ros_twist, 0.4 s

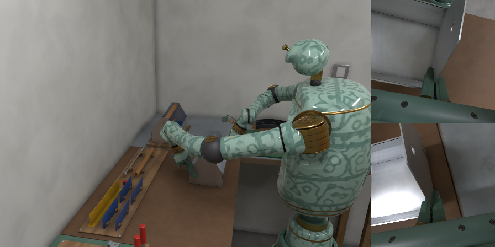R 427 -199 47, 46 6 -88, 12 -99 0, 1. L 492 74 47, -47 -6 -88, -12 99 0, 1. Base. Camera 98 1307 786, 31 -88 -37, -94 -34 1

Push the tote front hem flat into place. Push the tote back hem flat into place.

right_twist: {linear: {x: 0.060, y: 0.006, z: -0.011}, angular: {x: 0.00, y: -0.01, z: 0.07}}
right_gripper: {position: 0.000}
left_twist: {linear: {x: 0.043, y: 0.010, z: -0.010}, angular: {x: 0.00, y: 0.01, z: 0.06}}
left_gripper: {position: 0.000}
cmd_vel: {linear: {x: 0.000, y: 0.000}, angular: {z: 0.000}}
